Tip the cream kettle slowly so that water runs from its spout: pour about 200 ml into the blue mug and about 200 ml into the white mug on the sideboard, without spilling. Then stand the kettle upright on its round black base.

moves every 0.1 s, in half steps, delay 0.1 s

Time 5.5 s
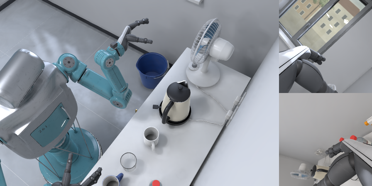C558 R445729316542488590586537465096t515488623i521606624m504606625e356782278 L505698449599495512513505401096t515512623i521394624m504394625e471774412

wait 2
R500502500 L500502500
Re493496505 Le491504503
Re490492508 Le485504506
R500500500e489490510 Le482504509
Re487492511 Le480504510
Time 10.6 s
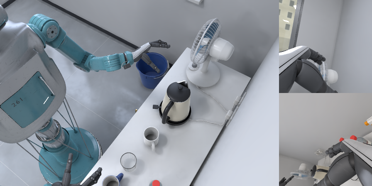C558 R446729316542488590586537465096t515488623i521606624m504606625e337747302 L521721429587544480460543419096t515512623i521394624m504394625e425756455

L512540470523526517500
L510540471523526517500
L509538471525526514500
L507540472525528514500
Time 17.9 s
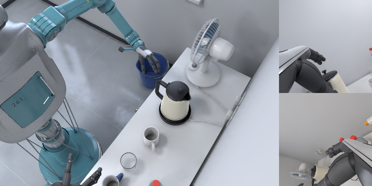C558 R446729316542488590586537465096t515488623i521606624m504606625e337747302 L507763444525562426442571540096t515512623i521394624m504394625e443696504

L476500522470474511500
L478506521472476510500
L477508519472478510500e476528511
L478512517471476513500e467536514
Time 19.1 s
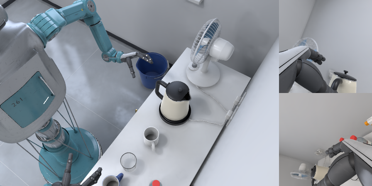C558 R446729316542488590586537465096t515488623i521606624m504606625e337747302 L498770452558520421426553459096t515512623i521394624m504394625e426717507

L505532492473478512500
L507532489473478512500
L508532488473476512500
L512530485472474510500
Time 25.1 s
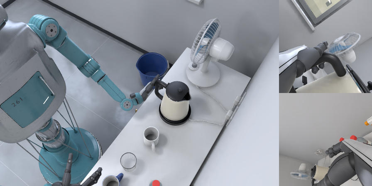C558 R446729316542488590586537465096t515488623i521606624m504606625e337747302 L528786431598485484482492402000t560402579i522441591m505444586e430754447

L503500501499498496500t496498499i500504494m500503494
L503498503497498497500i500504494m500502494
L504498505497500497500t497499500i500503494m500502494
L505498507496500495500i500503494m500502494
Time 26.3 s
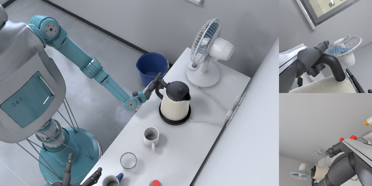C558 R446729316542488590586537465096t515488623i521606624m504606625e337747302 L532785434596477486482488402000t565404579i522454576m505452570e435752443

Li500501494
Li500501494m500500494
Li501501494
Li501501494m500499494
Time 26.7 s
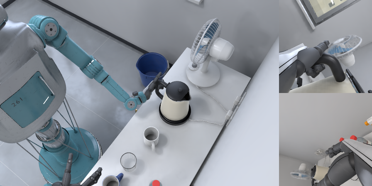C558 R446729316542488590586537465096t515488623i521606624m504606625e337747302 L532785434596477485482488402000t566405579i522457573m505454568e435752443

Li501501494m500499494
Li500500494m500499494
Li500500494m500499494
Li500500494m500499494
hold
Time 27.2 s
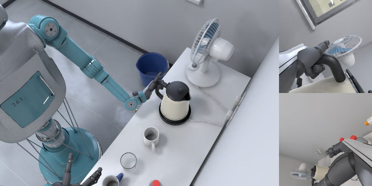C558 R446729316542488590586537465096t515488623i521606624m504606625e337747302 L532785434596477485482488402000t566405579i522459570m505456565e435752443

Li500500494m500499494
hold
Li500500494
Lm501499494
L501498497496500501500i501500494
L502498499496500500500
L503496501495502498500i501500494m500498494
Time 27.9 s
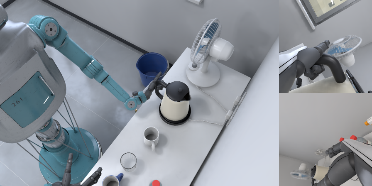C558 R446729316542488590586537465096t515488623i521606624m504606625e337747302 L532785434596477486482487402000t567406579i522461567m505458562e435752443

L503492501493502498500
L503488503493502498500i500499494m500498494
L503482501494502496500i500499494
L502476499494502496500i501499494e499500522
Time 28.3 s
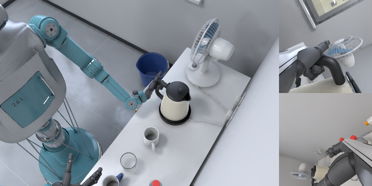C558 R446730316542488590586537465096t515488623i521606624m504606625e337747302 L532784435596474486481484403000t567406579i522462566m505459561e435752444

L500468500494500496500i501499493m501498494e498500529
L500458500494500496500
L500448500
L503444501m501498495
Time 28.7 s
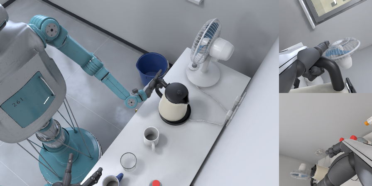C558 R446730316542488590586538465096t515488623i521606624m504606625e337747302 L532779435595472486481484403000t565405580i521465564m504460559e434752449

L502454499492500496500i502496495
L501472497m501497495
hold
L499492498494500496500
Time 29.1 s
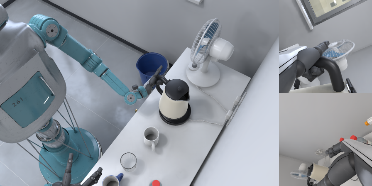C558 R446729316542488590586537465096t515488623i521606624m504606625e337747302 L533771435595472486481483403000t565405580i521465564m504460558e433753454

hold
hold
R491488488493500498500 L489476493494504500500
R485476478486498497500 L477456485492508503500
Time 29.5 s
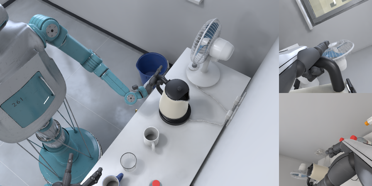C558 R446730316542488590586538465096t515488623i521606624m504606625e337747302 L533771435595471486481484403000t565405580i521465564m504460558e433753453

R477462466479496495500 L465436475493510505500
R472456459474494493500 L456424463496512506500
R472452453471494491500 L455420455500514506500e476500539
R473452457474496493500 L455422448504516505500e486496531
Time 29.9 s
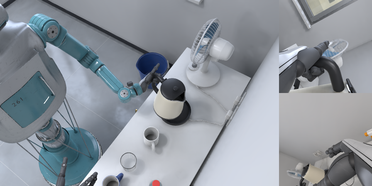C558 R442723310540500592588529462096t515488623i521606624m504606625e336742296 L526761430595476480476483405000t565405580i521465564m504460558e426754462

R476460464476496494500 L454426445506516504500e489498521
R481470473483496495500 L453430443506516504500e489500510
R489484483490498497500 L452434441507516506500e493502505
R496494495 L449438438507516506500e496502500
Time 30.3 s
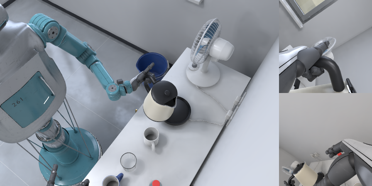C558 R437715302537514592590519461096t515488623i521606624m504606625e335736289 L517747418593484468466489407000t565405580i521465564m504460558e423753467

L449442436508518505500
L448446434510518505500
L445452433511518507500
R497500499 L445458431511518507500
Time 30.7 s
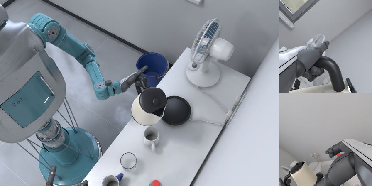C558 R437715302537515592590518461096t515488623i521606624m504606625e335736289 L506736405590493456456497410000t565405580i521465564m504460558e423754465

L444464429511518507500
L442472430513518506500e501508463
L441480428515518507500e501508463
L441484428515518507500e495508459
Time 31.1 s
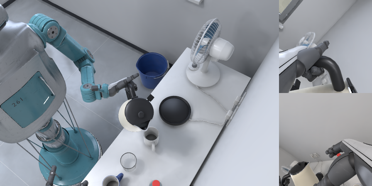C558 R437715301537515592590518461096t515488623i521606624m504606625e335736289 L494731389583504445445505417000t565405580i521465564m504460558e422756459

L441492428515518505500e490510457
L439498429515518505500e488510457
L439506429515516505500e486508456
L440508430515516505500e485506459
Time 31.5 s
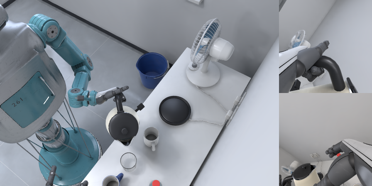C558 R437715301537515592590518461096t515488623i521606624m504606625e335736289 L481730373576514436435514425000t565405580i521465564m504460557e421758450

L443516434517516505500e484506461
L447520438517516505500e485504465
L460516451517512505500
L474508465517508505500
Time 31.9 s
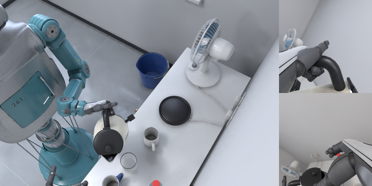C558 R437715301537515592590518461096t515488623i521606624m504606625e335736289 L469735359568524431427522435000t565405579i521465563m505461557e417759442

L488502479519504506500
L494498485521502505500
L498494488521500505500
L498496488521500505500
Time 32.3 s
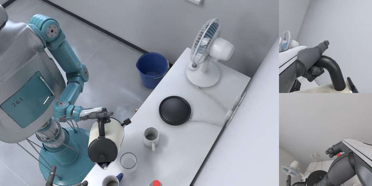C558 R437715301537515592590518461096t515488623i521606624m504606625e335736289 L466737353566534433425529441000t565404579i521465563m505461557e417759437

L497498486524500506500
L499504485524500506500
L499510485523500504500
L499516485523500504500
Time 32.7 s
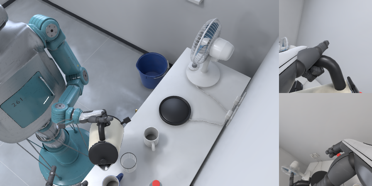C558 R437715301537515592590518461096t515488623i521606624m504606625e335736289 L466738350565545439424537446000t565404579i521465563m505461557e417758432

L498516488519500506500
L497512491515500505500
L496504495510500505500
hold
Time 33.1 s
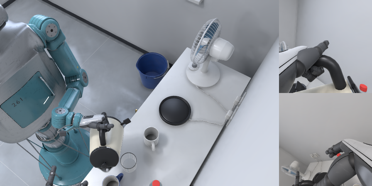C558 R437715301537515592590518461096t515488623i521606624m504606625e335736289 L466743347565552445424542451000t565404579i521465563m505461557e417757429

hold
hold
hold
hold
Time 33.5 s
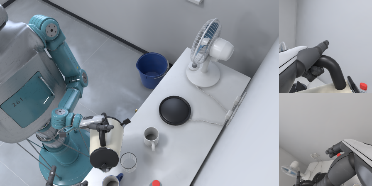C558 R437715301537515592590518461096t515488623i521606624m504606625e335736289 L466744347565553445424543451000t565404579i521465563m505461557e417757428

hold
L497496503506500504500
hold
hold
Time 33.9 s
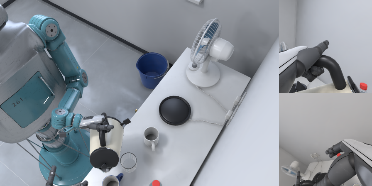C558 R437715301537515592590518461096t515488623i521606624m504606625e335736289 L466744347565553445424543451000t565404579i521465563m505461557e417757429

hold
hold
hold
hold
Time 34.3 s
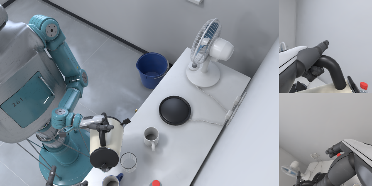C558 R437715301537515592590518461096t515488623i521606624m504606625e335736289 L466744347565554446424543452000t565404579i521465563m505461557e417757429

hold
hold
hold
hold
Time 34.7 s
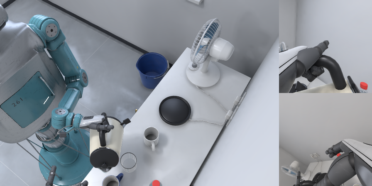C558 R437715301537515592590518461096t515488623i521606624m504606625e335736289 L466744347565554446424543452000t565404579i521465563m505461557e417757429

hold
hold
hold
hold
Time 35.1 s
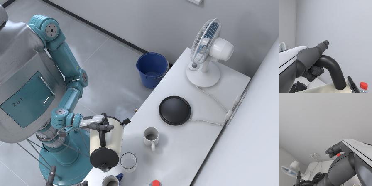C558 R437715301537515592590518461096t515488623i521606624m504606625e335736289 L466744347565554446424543452000t565404579i521465563m505461557e417757429

L497498497507500502500
L498504494511500502500
L497506492513500501500
L497504492513500500500
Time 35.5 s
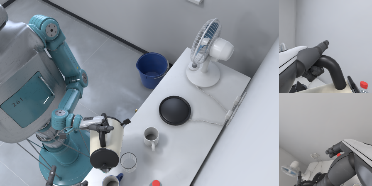C558 R437715301537515592590518461096t515488623i521606624m504606625e335736289 L466745346565555447424545453000t565404579i522465563m505461557e417757428

L497504492511500500500
L495506493511500502500
L496506495512500504500
L497502499
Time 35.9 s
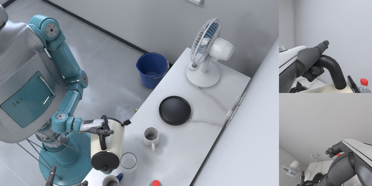C558 R437715301537515592590518461096t515488623i521606624m504606625e335736289 L466748345566556450425549455000t565404579i522465563m505461557e417757427

L497502499508500504500
L497502499508502504500
L497500499508502504500
L497498499508500504500e508498497
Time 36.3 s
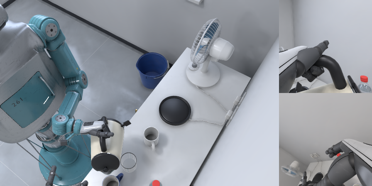C558 R437715301537515592590518461096t515488623i521606624m504606625e335736289 L466750344566558452425550457000t565404579i522465563m505461557e417757426

L496498500508498504500
L497498499508500504500
L497498499510500503500
L497498499
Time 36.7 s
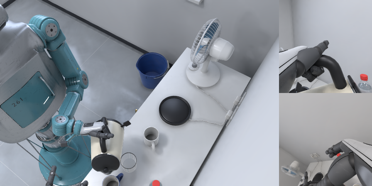C558 R437715301537515592590518461096t515488623i521606624m504606625e335736289 L466751343566559453425551458000t565404579i522465563m505461557e418757426

L497496499508500505500
L497496499508500505500
L497496499508500504500
L497496499508500504500
